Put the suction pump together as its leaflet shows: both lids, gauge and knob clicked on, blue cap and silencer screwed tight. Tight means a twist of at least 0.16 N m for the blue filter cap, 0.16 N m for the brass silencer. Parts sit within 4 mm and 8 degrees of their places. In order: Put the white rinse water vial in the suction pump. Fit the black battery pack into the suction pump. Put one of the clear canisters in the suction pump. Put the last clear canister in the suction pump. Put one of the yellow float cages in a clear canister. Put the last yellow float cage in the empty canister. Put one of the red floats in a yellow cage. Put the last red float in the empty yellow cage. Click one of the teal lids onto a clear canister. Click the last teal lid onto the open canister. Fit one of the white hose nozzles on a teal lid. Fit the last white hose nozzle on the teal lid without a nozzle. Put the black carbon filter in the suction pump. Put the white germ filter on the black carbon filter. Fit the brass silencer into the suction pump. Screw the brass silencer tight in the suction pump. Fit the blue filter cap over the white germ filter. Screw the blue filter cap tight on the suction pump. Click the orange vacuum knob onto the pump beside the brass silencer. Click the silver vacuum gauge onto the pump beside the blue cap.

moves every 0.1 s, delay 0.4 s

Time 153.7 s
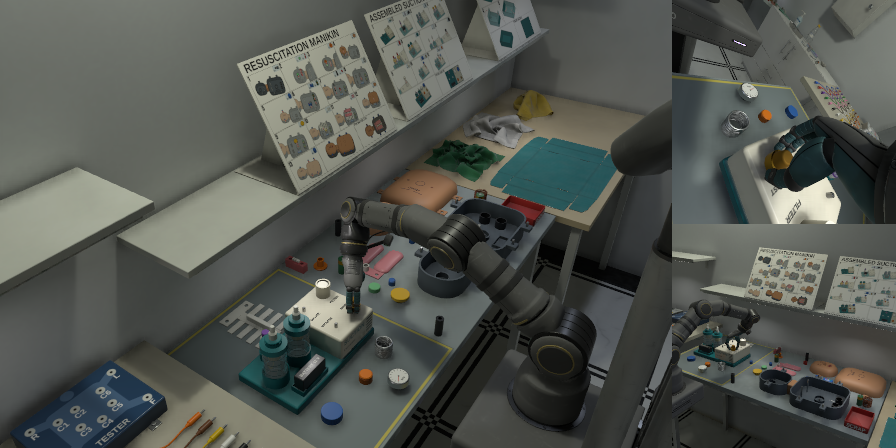C533 R507727516500600500480500402023t513521604i520557606m505557606e554659482

R501499501500573501500m500493498e526458462
R501499500500573500500
R501499500500573500500
R501500500500573500500
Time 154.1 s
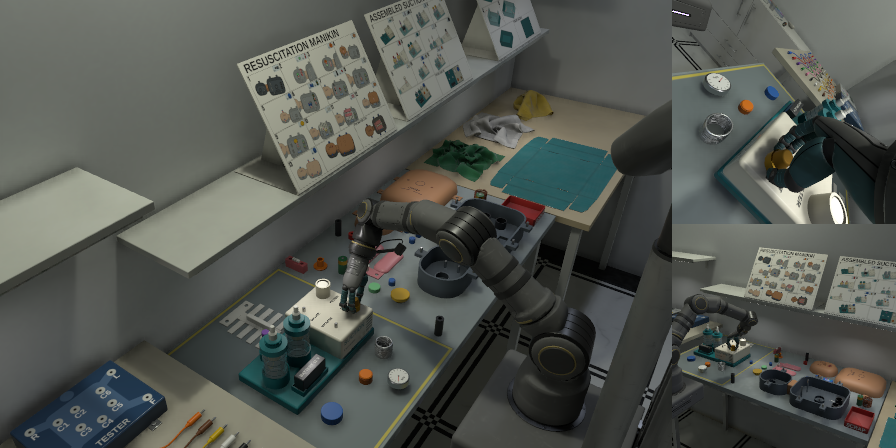C533 R507727516500600501424500436020t512523604i521556605m505555605e559649475

R502500500500573500500
R502501500500572500500e507490456
R502502501501569500500
R501502501501566500500
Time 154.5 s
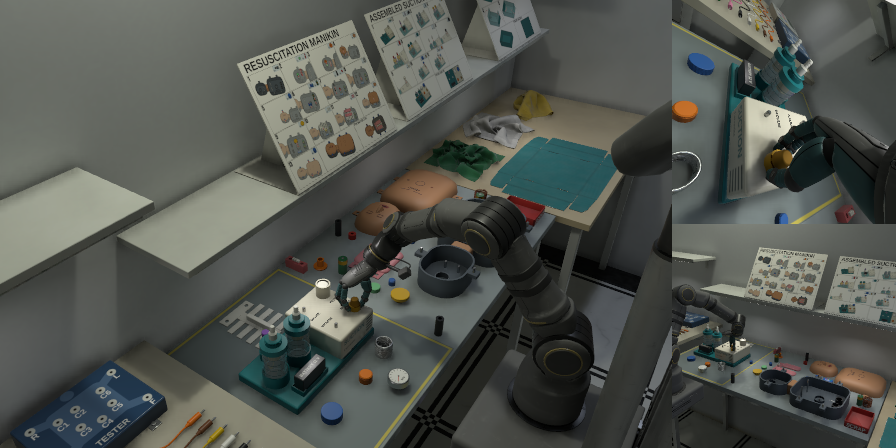C533 R507727516500600500400500500019t511522604i521555605m505554605e567638463

R500500501502565500500t503513496i498489497m500492497
R499498501503565500500t502513496i498490497
R498498501503567499500
R498498501503569499500
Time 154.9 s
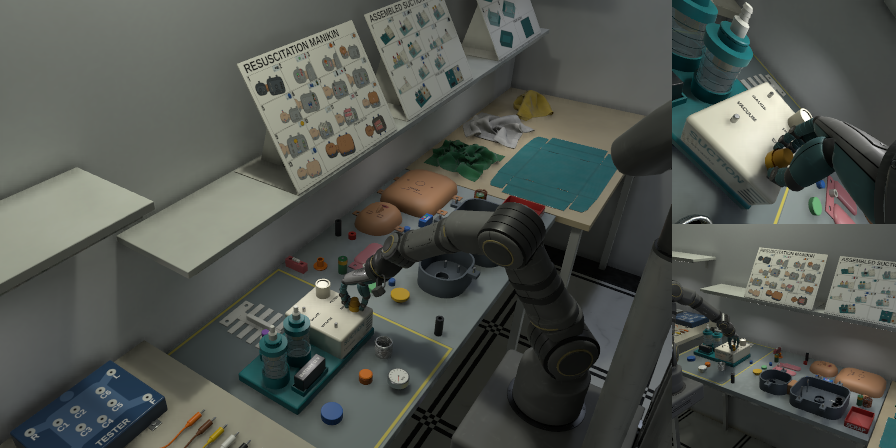C533 R508728516501600498428502570019t512525604i521557606m505555605e565637447

R499498501502572499500e462588489
R500499501502573498500
R500499501501574498500t504516495i498493498
R501499501501573498500t504514496i498494498m500494498
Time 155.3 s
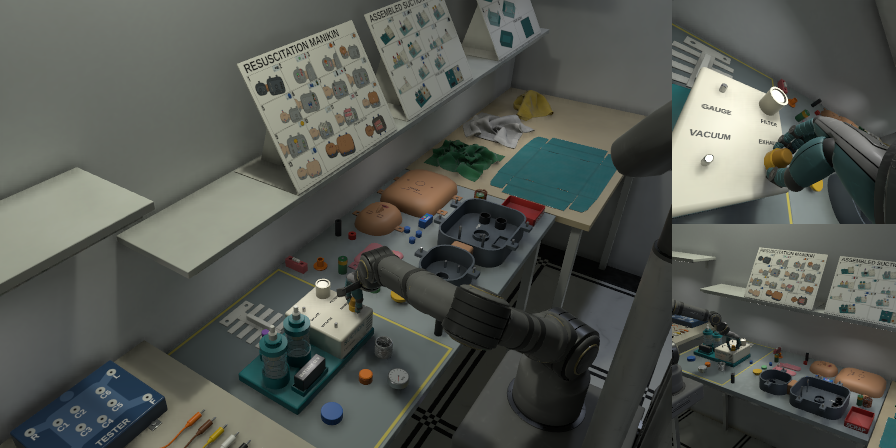C533 R507727516499600498491502600019t511523604i521555605m505554605e548663423

R501499501501559498500t502506499i499497499m500497499
R502499501501539498500t500499500i501500500m500499500
R502499501500520498500t500499500i501501500m500501500
Rt501498500i500502500m500501500
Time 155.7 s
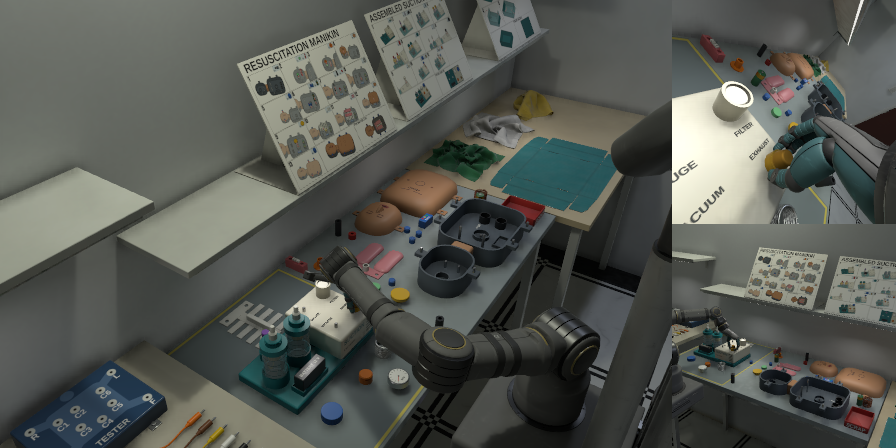C533 R507727516498600500565502576019t510523604i521555605m505555605e539681431

Rt501498500i500503500m500502499
Rt501497500i500504500m500504500
Rt503492500i500508500m500508500
Rt503493500i499507500
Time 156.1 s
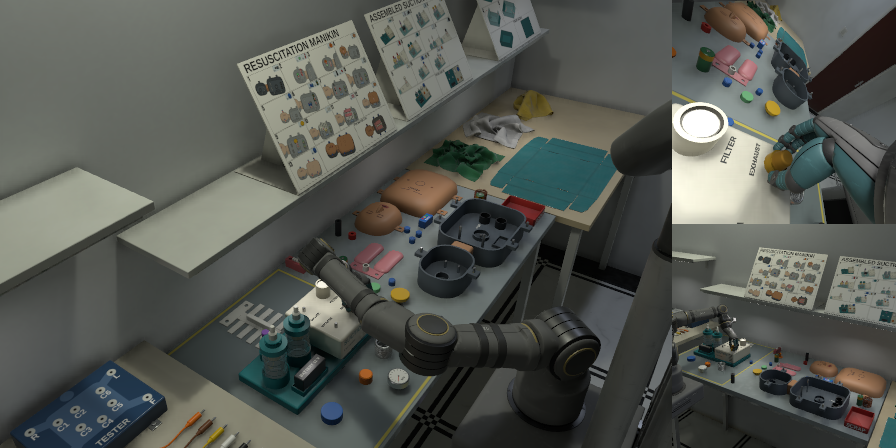C533 R507727516499600501587500550023t509521604i521556605m505556605e536683440

Rt503496500
hold
R500500500500486500500e502501486
R500500501500465500500
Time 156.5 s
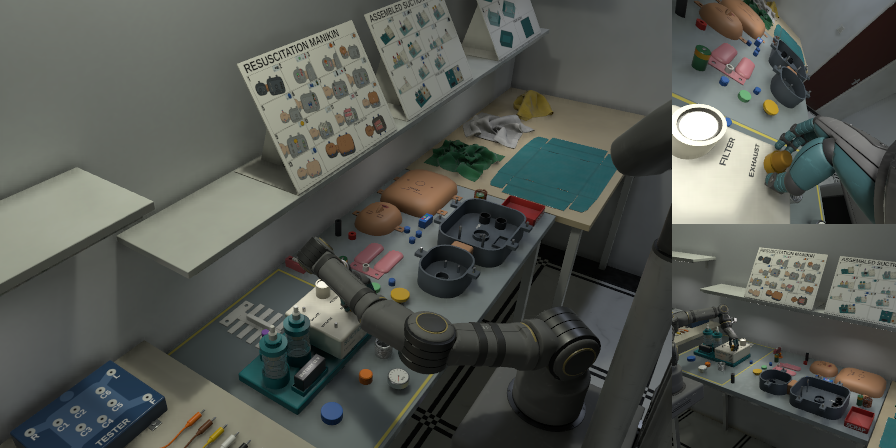C533 R507727516500600501587500549036t511515604i521564605m505563605e536683440

R500500500500444500500e514490451
R501499500500432499500
R501499500500428499500
R501499500501426499500
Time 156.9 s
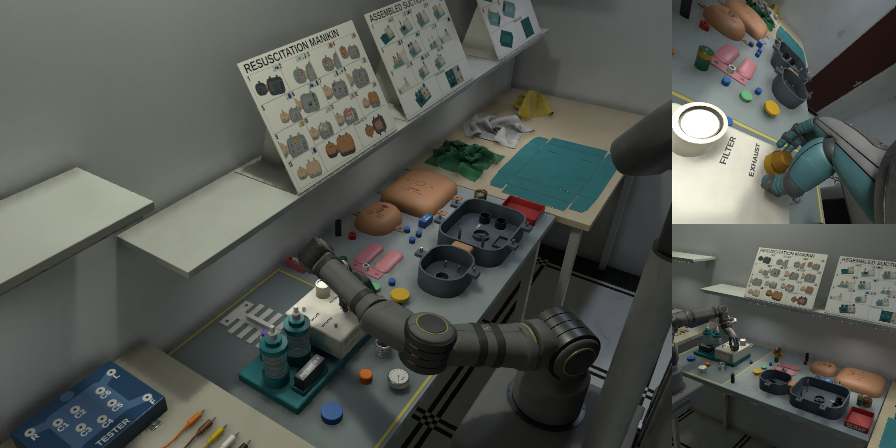C533 R507727516500600500581500559039t513513604i520565605m505565605e537683437

R502500501501428500500e535426496
R502501501501429500500
R503502501501432500500
R503502500501434500500
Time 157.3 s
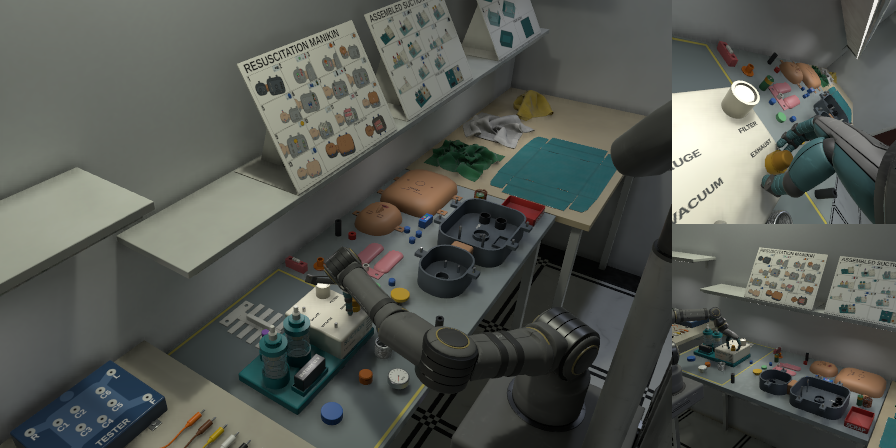C533 R507727516500600499519501598039t513513604i520565605m505565605e544673423

R501500499501435500500e562434593
R498498498500433500500i500499500m501501500
R497497499500431501500i501498500
R497497500500428501500i501497501m501502501
